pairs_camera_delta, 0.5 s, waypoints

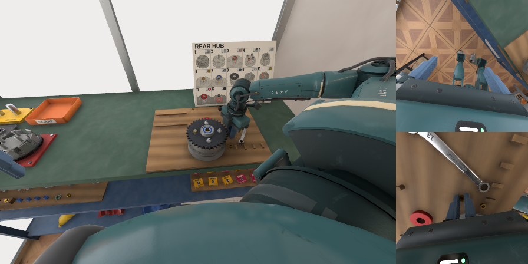R 139 10 627, 0 69 73, 50 63 -59, 12. L -353 91 221, 0 69 73, 79 -45 42, 110. Base. Head -38 47. Camera 484, 0 -69 -73

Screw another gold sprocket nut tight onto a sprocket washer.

R: position x=-6 y=-44 z=-53 rotation rx=+0.1 ry=-19.0 rz=-20.0 grip=-12 | base forward=+0 left=+0 turn_left=+0.0 | head pan=+0.2 tilt=+0.0
